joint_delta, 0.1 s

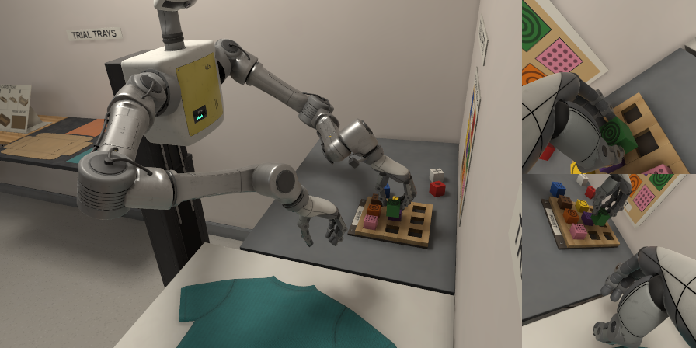R joints 48 74 -68 121 57 -40 28, 584 -267 912, -2 0 -100, 76 64 -1, 38, tips 14 24 134, 25 78 136, 7 78 136, -11 79 131. L joints 55 17 -60 81 20 -80 71, 731 -12 882, 1 0 -100, -100 -5 -1, 31, tips 15 -26 134, 25 -74 135, 6 -74 135, -11 -68 131. Torso joints 758. Base. Camera 831 -1017 1528, -41 78 -47, 91 41 -11

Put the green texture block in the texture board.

R500500500500500500501500t500500500i499500500m500501500r500500500 L498482489469492538490485t500486497i499508498m500507498r500500500 B500500500
